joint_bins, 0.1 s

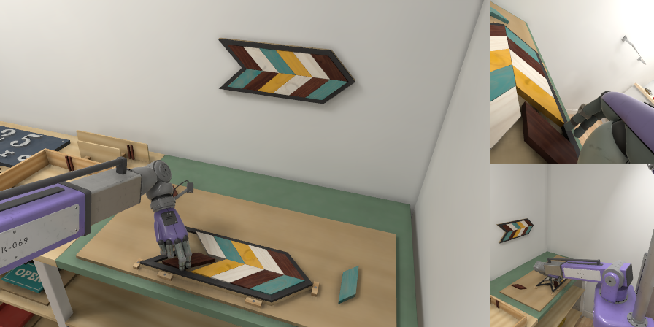R joints 25 74 142 -37 -105 129, 466 -332 49, -17 -8 -98, -88 -43 19, 46, tips 15 16 122, 24 76 123, 6 77 123, -7 28 69, -17 31 60. Torso joints 697. Base. Camera -228 -493 775, 85 0 -53, 1 -100 2

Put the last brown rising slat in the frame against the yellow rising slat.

130 128 128 126 129 126 125 128 128 128 128 128 128 128 128 128 128 128 128 128 128 128 128 128 128 128
